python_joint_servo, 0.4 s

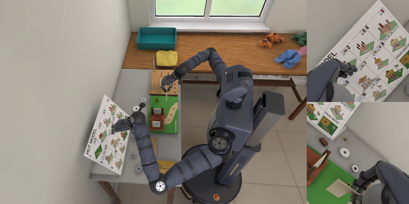R joints 86 64 -75 132 67 -77 54, 462 -200 170, 0 0 -100, 97 25 0, 0, tips 15 40 124, 24 55 125, 6 54 126, -10 40 59, -21 40 53. L joints 76 48 -49 106 59 -97 44, 574 242 243, 0 0 -100, -100 0 0, 96, tips 15 12 123, 21 -106 124, 4 -106 125, -13 -107 122, -28 -104 102. Torso joints 576. Base. Camera 201 717 1187, 24 -59 -77, -94 -33 -4
right.servo_j([1.503, 1.125, -1.308, 2.297, 1.169, -1.348, 0.936])
right.gripper.move(0.000)
right.move_thumb(0.015, 0.040, 0.124)
right.move_index(0.024, 0.055, 0.125)
right.move_middle(0.006, 0.054, 0.126)
right.move_ring(-0.010, 0.040, 0.059)
right.move_little(-0.021, 0.040, 0.053)
left.servo_j([1.331, 0.830, -0.850, 1.843, 1.035, -1.701, 0.764])
left.gripper.move(0.096)
left.move_thumb(0.015, 0.012, 0.123)
left.move_index(0.021, -0.106, 0.124)
left.move_middle(0.004, -0.106, 0.125)
left.move_ring(-0.013, -0.107, 0.122)
left.move_little(-0.028, -0.104, 0.102)
torso.move(0.576)
base.move(0.000, 0.000, 0.000)

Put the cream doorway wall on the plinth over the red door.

right.servo_j([1.570, 0.780, -1.330, 2.286, 1.121, -1.533, 1.211])
right.move_thumb(0.016, 0.049, 0.122)
right.move_index(0.023, 0.050, 0.124)
right.move_middle(0.006, 0.049, 0.123)
right.move_ring(-0.010, 0.041, 0.057)
right.move_little(-0.021, 0.042, 0.051)
left.servo_j([1.330, 0.830, -0.846, 1.843, 1.035, -1.703, 0.763])
